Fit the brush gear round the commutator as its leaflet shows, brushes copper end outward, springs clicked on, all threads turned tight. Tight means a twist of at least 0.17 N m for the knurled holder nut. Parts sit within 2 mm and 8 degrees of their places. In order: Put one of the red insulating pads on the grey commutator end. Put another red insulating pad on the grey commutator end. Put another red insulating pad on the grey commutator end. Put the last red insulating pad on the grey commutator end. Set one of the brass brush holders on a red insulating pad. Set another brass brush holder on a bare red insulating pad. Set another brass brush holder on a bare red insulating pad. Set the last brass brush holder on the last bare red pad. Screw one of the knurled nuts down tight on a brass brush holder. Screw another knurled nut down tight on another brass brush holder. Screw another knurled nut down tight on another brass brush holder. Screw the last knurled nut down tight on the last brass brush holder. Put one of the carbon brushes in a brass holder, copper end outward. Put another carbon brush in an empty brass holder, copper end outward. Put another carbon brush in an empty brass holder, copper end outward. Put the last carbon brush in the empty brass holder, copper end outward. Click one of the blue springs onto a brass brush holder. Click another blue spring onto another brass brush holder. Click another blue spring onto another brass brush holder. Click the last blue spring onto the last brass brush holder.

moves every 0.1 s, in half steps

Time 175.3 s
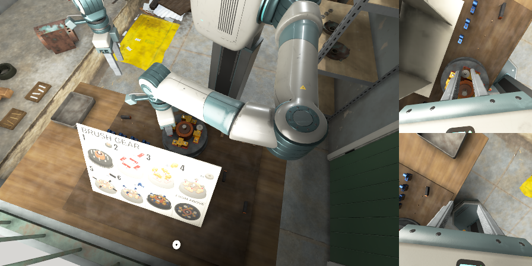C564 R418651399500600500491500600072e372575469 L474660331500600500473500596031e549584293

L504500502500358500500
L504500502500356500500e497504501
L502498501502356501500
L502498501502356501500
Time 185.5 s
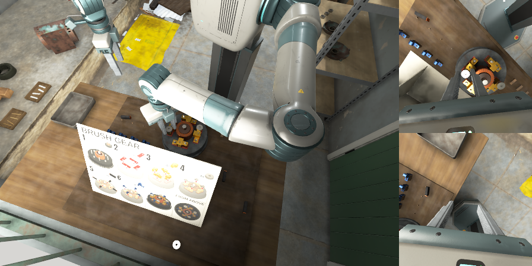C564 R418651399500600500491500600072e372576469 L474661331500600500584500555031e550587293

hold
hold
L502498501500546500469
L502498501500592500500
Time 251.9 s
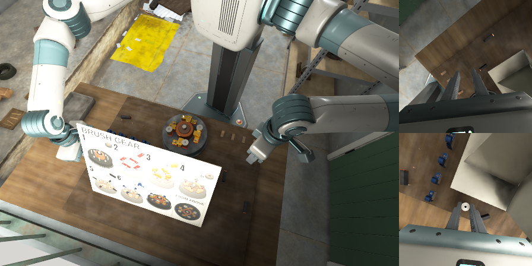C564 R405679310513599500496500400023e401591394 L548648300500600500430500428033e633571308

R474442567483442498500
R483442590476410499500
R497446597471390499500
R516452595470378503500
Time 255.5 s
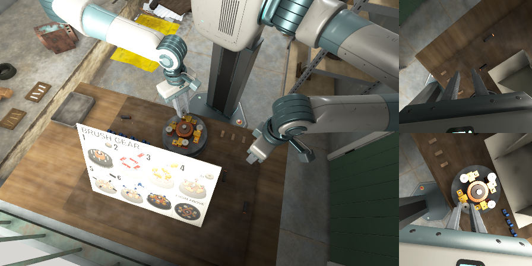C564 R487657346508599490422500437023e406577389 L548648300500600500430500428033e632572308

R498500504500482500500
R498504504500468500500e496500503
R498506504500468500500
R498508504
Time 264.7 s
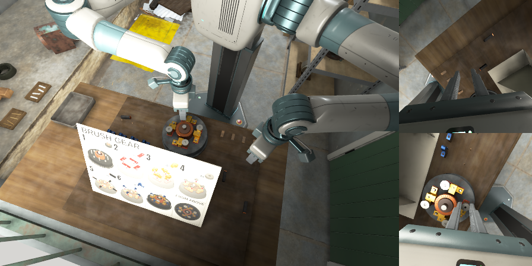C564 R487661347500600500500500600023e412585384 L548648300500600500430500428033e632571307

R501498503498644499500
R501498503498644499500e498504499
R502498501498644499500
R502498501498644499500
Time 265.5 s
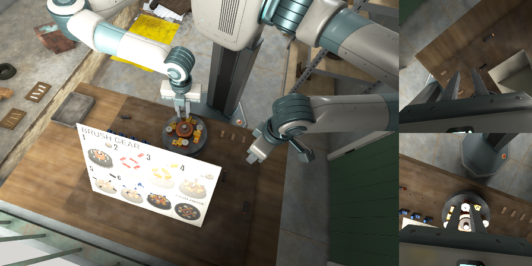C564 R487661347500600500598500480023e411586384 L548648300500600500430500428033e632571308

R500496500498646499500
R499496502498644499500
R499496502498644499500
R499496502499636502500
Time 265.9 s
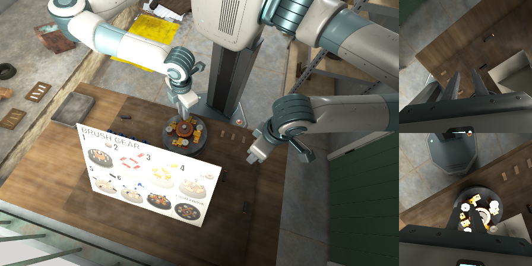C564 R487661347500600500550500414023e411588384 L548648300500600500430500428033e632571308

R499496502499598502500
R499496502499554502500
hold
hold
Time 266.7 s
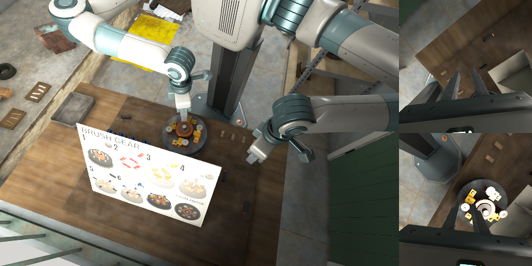C564 R487661346500600500521500402033e411588384 L548648300500600500430500428033e632571308

R498498504500370500500
R500500504500360500500
R500500504500358500500
R498498504500356500500
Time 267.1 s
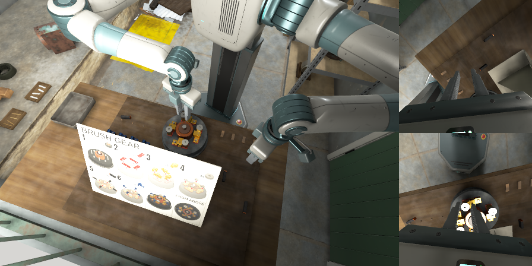C564 R487661346500600500579500438031e411587384 L548648300500600500430500428033e632571308

R499498502500356500500
R499498502500356500500
R501498503500356500500e501494498
R501498503500356500500
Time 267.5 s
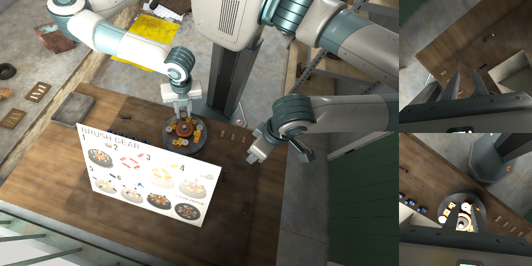C564 R487661346500600500596500527031e412586384 L548648300500600500430500428033e632571308

R501498503500356500500
R501498503500356500500
R498498504500356500500
R498498504500356500500
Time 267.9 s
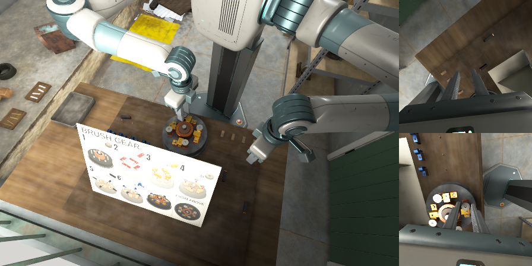C564 R487661346500600500544500590031e412586384 L548648300500600500430500428033e632571308

R498498504500356500500
R501498503500356500500e500496500
R501498503500356500500
R501498503500356500500
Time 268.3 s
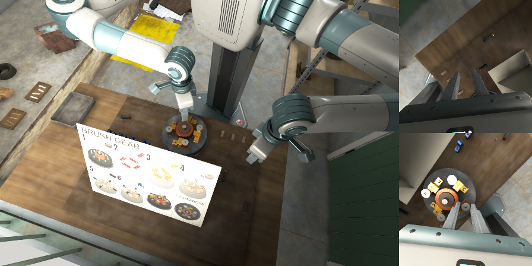C564 R487661346500600500463500593031e412585384 L548648300500600500430500428033e632571308

R499498502500356500500
R498498504500356500500
R498498504500356500500e500496500
R498498504500356500500
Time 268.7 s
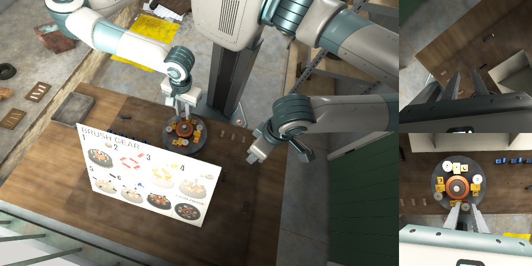C564 R487661347500600500406501535031e411585384 L548648300500600500430500428033e632571308

R499498502500356500500
R499500502499356502500
R501500503499356502500
R501498503499364502500
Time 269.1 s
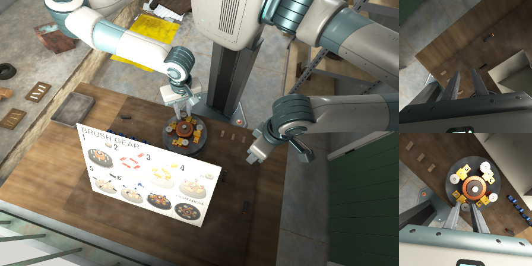C564 R487661346500600500407500463031e411584384 L548648300500600500430500428033e632571307

R501498503500402500500
R498498504500446500500
hold
hold
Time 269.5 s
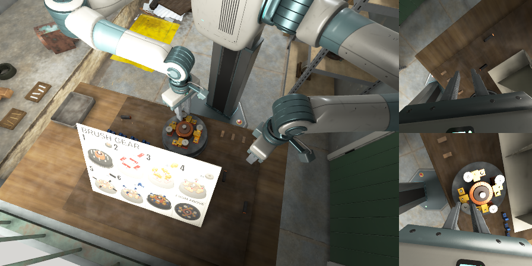C564 R487661347500600500431500428031e411584384 L548648300500600500430500428033e632571307

R501498503
hold
R501498503500526500469
R499498502500570500500e500496500
R499498502500610500500
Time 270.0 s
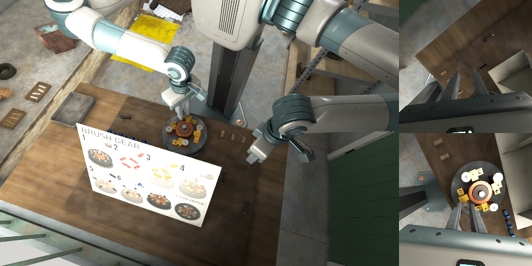C564 R487661346500600500422500438023e412584384 L548648300500600500430500428033e632571307

R499498502500634500500
R499498502500642500500
R501498503500644500500
R501498503500644500500
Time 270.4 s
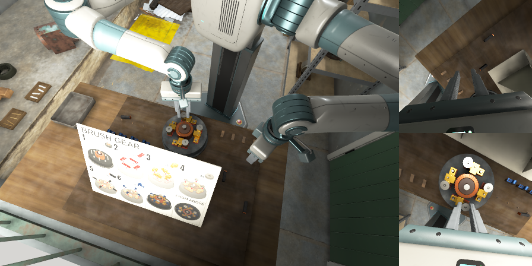C564 R487661346500600500400500501023e412584384 L548648300500600500430500428033e632572308

R501498503498644499500
R501498503498644499500
R501498503500644500500e497500501
R501498503500644500500
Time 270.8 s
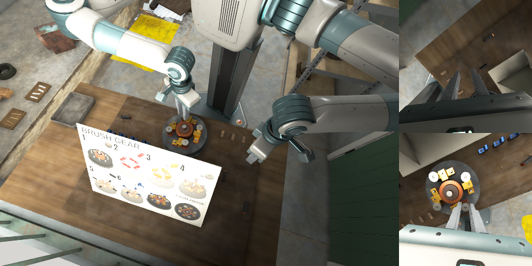C564 R487661346500600500434500575023e412585384 L548648300500600500430500428033e632571308

R501498503500644500500
R501498503498644499500
R501498503498644499500
R501498503498644499500
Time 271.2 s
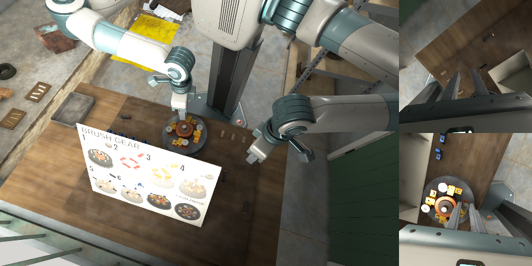C564 R487661347500600500521500598023e412585384 L548648300500600500430500428033e632571307

R501498503498644499500e498504499
R501498503498644499500
R501498503498644499500
R501498503498644499500
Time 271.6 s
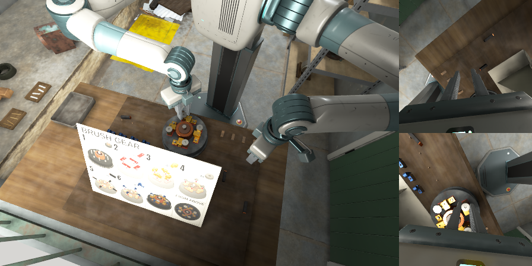C564 R487661347500600500587500550023e411586384 L548648300500600500430500428033e632571307

R499498502498644499500e501504498
R499498502500644500500
R499498502500644500500
R499496502500646500500
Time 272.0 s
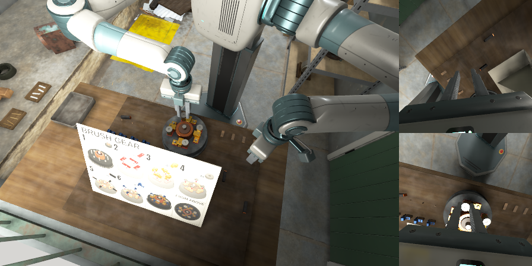C564 R487661347500600500598500480023e411587384 L548648300500600500430500428033e633571308

R499496502500646500500
R499496502500644500500
R499496502500644500500e500502500
R499496502499618502500
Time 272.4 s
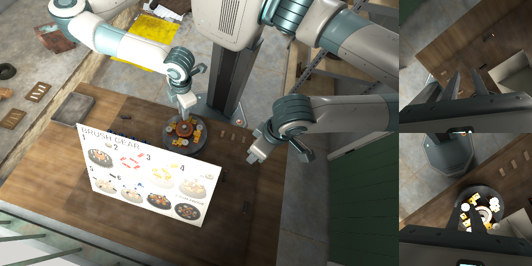C564 R487661347500600500541500409023e411588384 L548648300500600500430500428033e632571308

R499496502499576502500
hold
hold
hold
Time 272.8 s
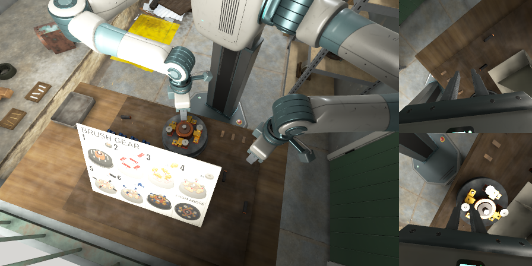C564 R487661347500600500509500400023e411588384 L548648300500600500430500428033e632571308

hold
R499496502500454500510
R499496502500406500508
R499496502500370500500
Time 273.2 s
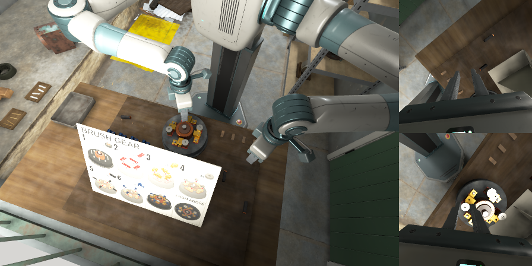C564 R487661346500600500529500404031e411587384 L548648300500600500430500428033e632571307

R500500504500360500500
R500500504500358500500
R500500504500356500500
R499498502500356500500e498492499
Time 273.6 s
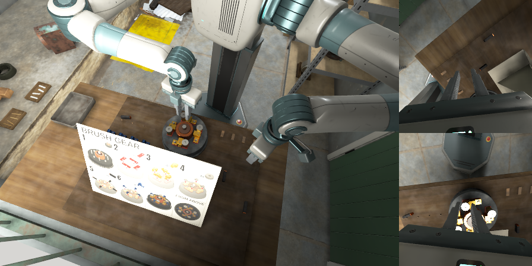C564 R487661346500600500590500456031e411587384 L548648300500600500430500428033e632571307

R501498503500356500500
R499498502500356500500
R501498503500356500500
R500498504500356500500
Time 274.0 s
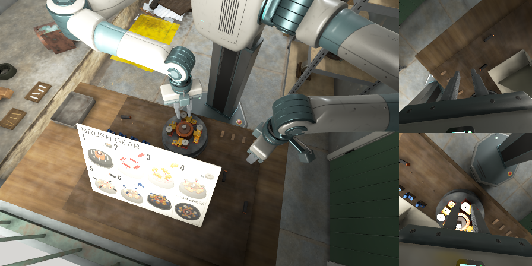C564 R487661346500600500593500537031e412586384 L548648300500600500430500428033e632571308

R500498504500356500500
R500498504500356500500
R499498502500356500500e500494500
R499498502500356500500
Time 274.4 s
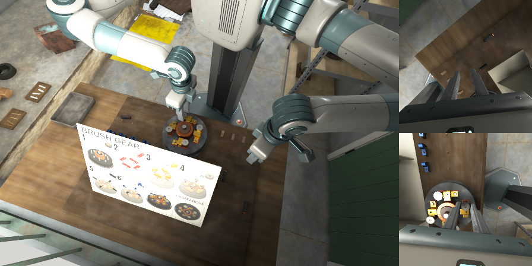C564 R487661347500600500535500594031e412585384 L548648300500600500430500428033e632571308

R499498502500356500500
R499498502500356500500
R498498504500356500500
R498498504500356500500
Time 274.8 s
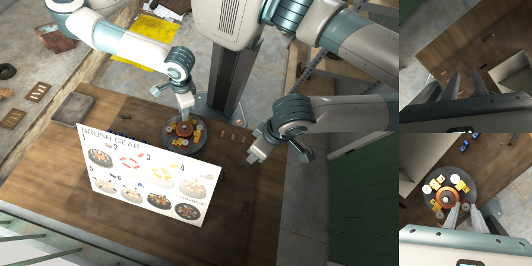C564 R487661346500600499454501589031e411585384 L548648300500600500430500428033e632571308

R500498504500356500500
R501498503500356500500
R501498503499356502500e504496497
R501498503499356502500
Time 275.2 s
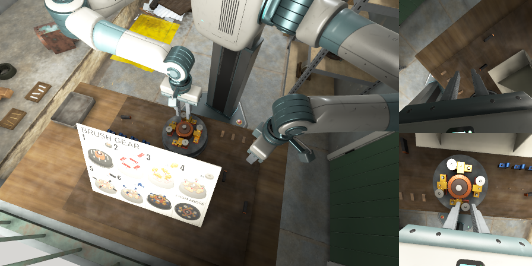C564 R487661346501600500403501525031e411585384 L548648300500600500430500428033e632571308

R499498502499356502500
R499498502502356501500
R499498502500364500500
R498498504500402500500
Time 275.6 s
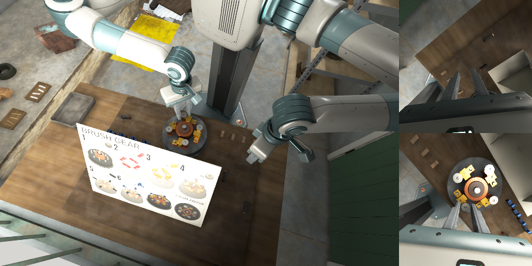C564 R487661346500600500416500446031e412584384 L548648300500600500430500428033e632571308

hold
hold
R501500503
R501500503500498500500
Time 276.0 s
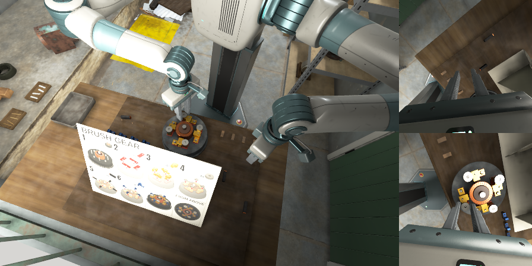C564 R487661347500600500431500428031e411584384 L548648300500600500430500428033e632571308

hold
hold
hold
R499498502500546500469e500494500
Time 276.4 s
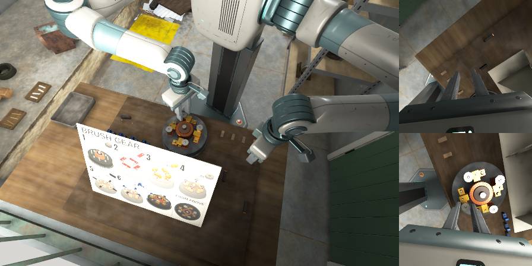C564 R487661347500600500431500428030e411584384 L548648300500600500430500428033e632571308

R499498502500594500500
R499498502500630500500
R499498502500642500500
R499498502500644500500
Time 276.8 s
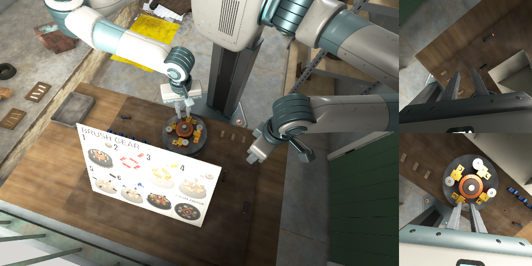C564 R487661347500600500402500480024e411584384 L548648300500600500430500428033e633572308

R499496502500644500500
R501496503500644500500
R501496503500644500500
R501496503500644500500
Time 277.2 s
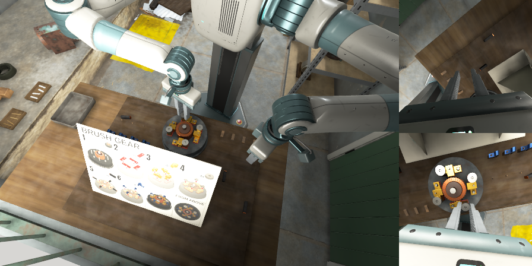C564 R487661347500600500426500568024e411585384 L548648300500600500430500428033e632572308

R501496503500644500500
R501496503500644500500
R501496503500644500500e504498497
R501496503500644500500
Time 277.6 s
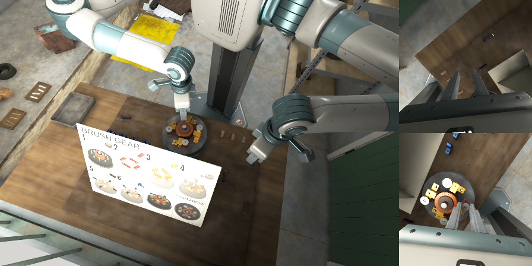C564 R487661347500600500490500600024e411585384 L548648300500600500430500428033e633572308

R501496503500644500500
R501496503500644500500
R501496503500644500500
R499496502500644500500
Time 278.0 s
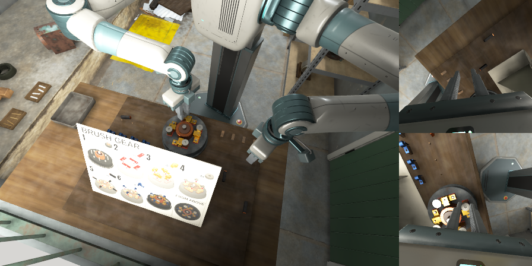C564 R487661347500600500567500574024e412586384 L548648300500600500430500428033e632571308

R499496502498644499500e498502499
R499496502498644499500
R499496502498644499500
R499496502500644500500
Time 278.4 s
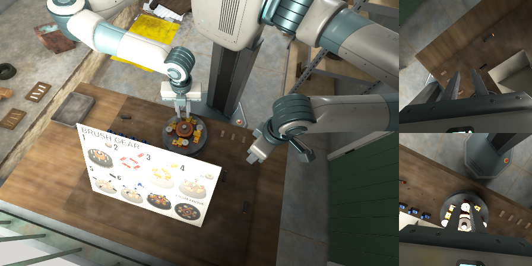C564 R487661347500600500599500490024e411586384 L548648300500600500430500428033e633571308

R499496502500644500500
R499496502500644500500e501498498
R499496502498644499500
R499496502500644500500
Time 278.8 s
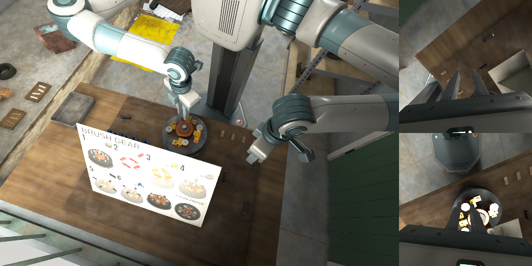C564 R487661347500600500559500419024e411587384 L548648300500600500430500428033e632571308

R499496502500638500500
R499496502499598502500
R499496502499554502500
hold
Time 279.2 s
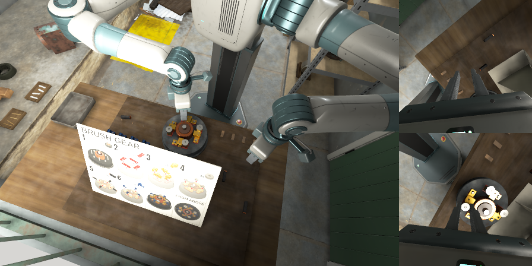C564 R487661347500600500510500401024e411588384 L548648300500600500430500428033e632571308

hold
hold
hold
R499496502500456500510
R499496502500412500507
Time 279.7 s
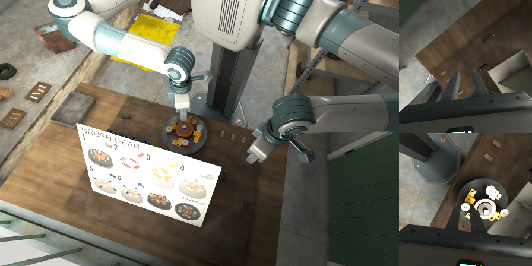C564 R487661347500600500513500401026e411588384 L548648300500600500430500428033e632571308

R499496502500378500500
R500498504500368500500
R500498504500366500500
R500498504500364500500
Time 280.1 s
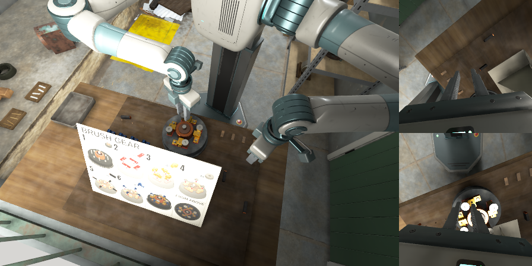C564 R487661346500600500576500435031e411587384 L548648300500600500430500428033e632571308

R500498504500364500500e500492500
R501500503500364500500
R499498502500366500500
R499498502500366500500
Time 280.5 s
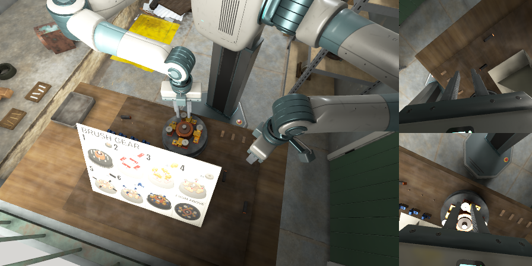C564 R487661346500600500600500508031e412586384 L548648300500600500430500428033e632571308

R499498502500366500500
R501498503500364500500
R501498503500364500500
R500498504500364500500
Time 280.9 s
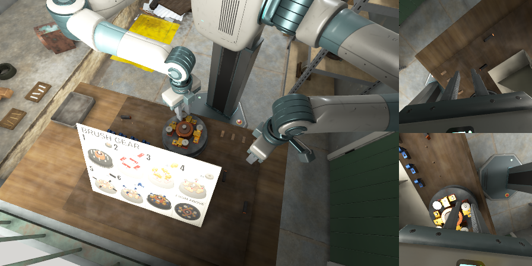C564 R487661346499600500565500576031e412586384 L548648300500600500430500428033e632571308

R498498504500364500500e500496500
R498498504500364500500
R499498502500366500500
R501500503500366500500
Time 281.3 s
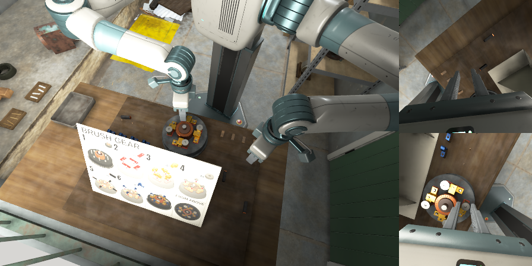C564 R487661346500600499502501600031e412585384 L548648300500600500430500428033e632571307

R501498503500366500500
R501498503500364500500
R498498504500364500500
R498498504502364501500
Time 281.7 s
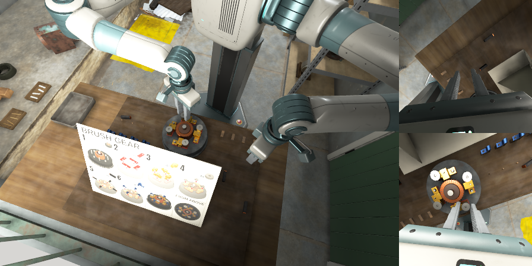C564 R488661346500600499424501565031e411585384 L548648300500600500430500428033e632571307

R498498504502364501500
R499498502500366500500
R501498503500366500500e503492499 Le498500499
R499498502500372500500
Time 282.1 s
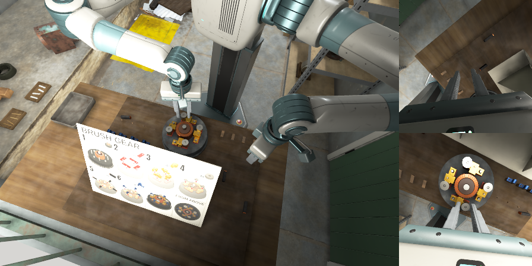C564 R487661346500600500400500503031e411584384 L548648300500600500430500428033e632571307

R501498503499408502500
hold
R501498503498482499500
hold
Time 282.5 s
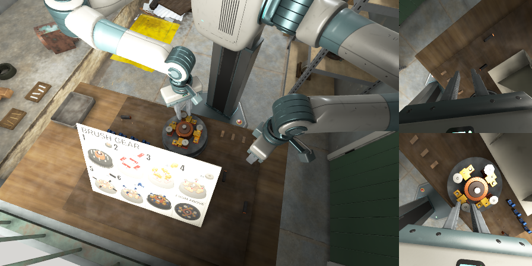C564 R488661346500600500411500454031e412583384 L548648300500600500430500428033e632571308

hold
hold
R498498504500544500469
R499498502500588500500
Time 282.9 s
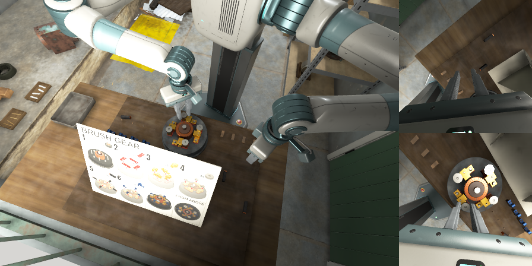C564 R487661346500600500409500458024e411584384 L548648300500600500430500428033e632571308

R499498502500622500500
R499498502500632500500
R501498503500634500500
R501498503500636500500e504500497
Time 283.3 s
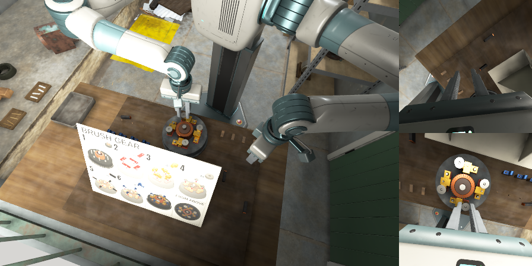C564 R487661346500600500404500529023e412584384 L548648300500600500430500428033e632571308

R501498503500636500500
R501498503500636500500
R501498503500636500500
R501498503500636500500
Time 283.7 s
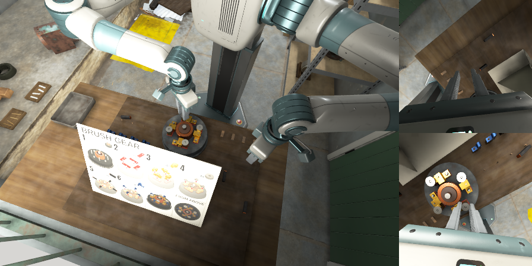C564 R487661347500600500453500588023e412585384 L548648300500600500430500428033e632571308

R501498503500634500500
R501498503498634499500e500502500
R501498503498634499500
R501498503498636499500
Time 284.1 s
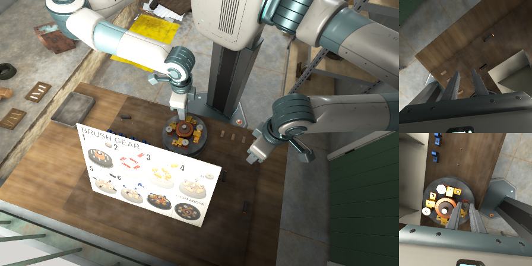C564 R487661347500600500519500598023e412585384 L548648300500600500430500428033e632570308

R501498503498636499500
R501498503498636499500e498504499
R501498503498636499500
R501498503498636499500
